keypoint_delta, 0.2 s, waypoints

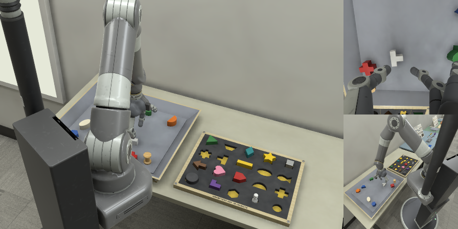R -122 1155 1310, 2 100 3, 36 -4 93, 50, tips 0 -38 176, 30 125 157, 0 36 178, -30 124 157. Base. Camera 2042, 1 64 77, 100 -2 0

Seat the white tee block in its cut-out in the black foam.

R485505497504500492493501505t500501500i500500500m500500500r500501500 B500500500
